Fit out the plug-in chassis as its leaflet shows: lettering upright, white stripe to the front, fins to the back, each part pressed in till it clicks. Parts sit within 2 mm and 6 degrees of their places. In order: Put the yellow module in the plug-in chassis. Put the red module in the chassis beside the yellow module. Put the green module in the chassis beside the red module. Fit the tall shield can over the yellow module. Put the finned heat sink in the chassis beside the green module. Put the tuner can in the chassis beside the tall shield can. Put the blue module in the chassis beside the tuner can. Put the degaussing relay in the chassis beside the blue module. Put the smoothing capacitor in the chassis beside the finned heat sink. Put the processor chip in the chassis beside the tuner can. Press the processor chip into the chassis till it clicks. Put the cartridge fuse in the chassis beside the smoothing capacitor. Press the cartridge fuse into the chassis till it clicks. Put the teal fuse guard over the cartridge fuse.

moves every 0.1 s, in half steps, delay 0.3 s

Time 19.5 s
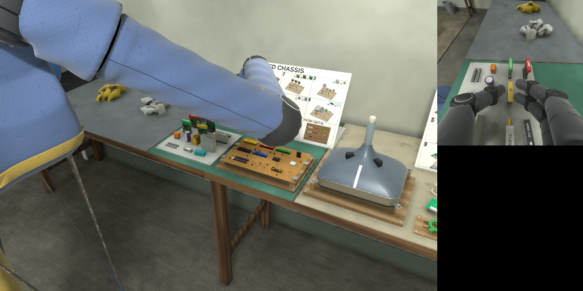C532 R478666566443571540557500582019t500479676i515520678m485520678e528595424

R500508500
R500518500
R498526500502502500500
R496528500
R498526500
R498518500
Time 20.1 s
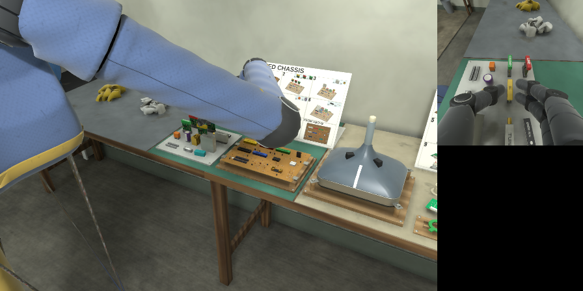C532 R479670567444571541558499581019t500479676i515520678m485520678e527597424

R498512500
hold
hold
hold
R496498498t500504500i500495500m500495500
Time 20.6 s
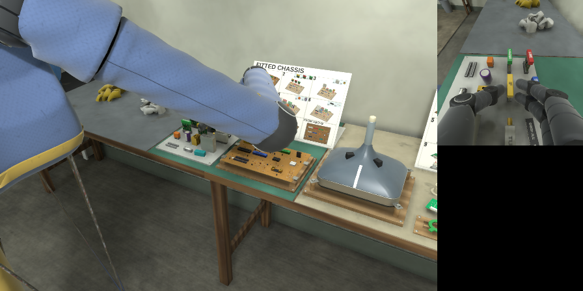C532 R479675567444571542559499581019t500479676i515520678m485520678e526599424

hold
Rt500504500i500495500m500495500
R498498500t500504500i500495500m500495500
Rt500504500i500495500m500495500
Rt500499500i500499500m500495500
Rt500505498i500496498m500496498
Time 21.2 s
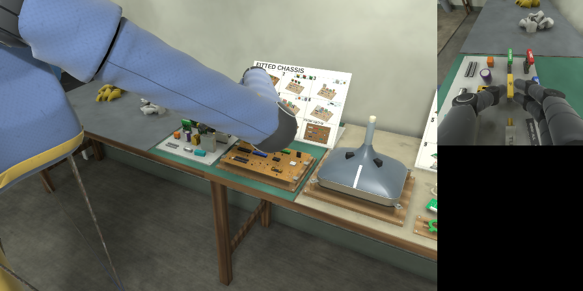C532 R479675566444571542559499581010t500483676i515515678m485515678e526599423

Rt500516493i500488495m500489495
Rt500525488i500482492m500483492
Rt500519491i500486494m500487494
Ri500485494m500486494
R498498500t500521490i500483493m500484493
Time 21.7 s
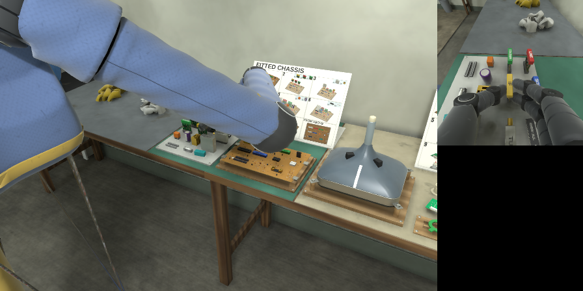C532 R479675566444571542559499581005t500485676i515513678m485512678e526599423

Rt500522489i500482492m500483492
hold
R498492500t500524488i500480491m500481491
R498480500t500526487i500479491
R500462500
R500444498i500479490
R519440488
